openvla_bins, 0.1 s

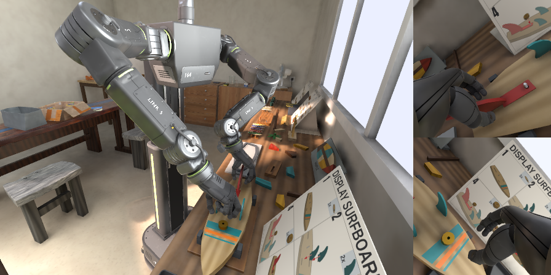R 38 191 521, -2 92 38, 98 10 -18, 34, tips 13 16 105, 20 63 106, 5 62 105, -9 34 55, -19 34 49. L 127 156 752, -17 91 38, -95 -26 19, 30, tips 12 -17 104, 17 -60 105, 3 -61 105, -11 -61 102, -23 -63 92. Base. Camera 517, 2 -92 -39

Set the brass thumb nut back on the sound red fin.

128 128 128 128 128 128 108 128 128 128 128 128 128 128 128 128 128 128 128 128 128 128 128 119 124 128 128 128 96 128 128 128 128 128 128 128 128 128 128 128 128 128 128 128 128 128 128
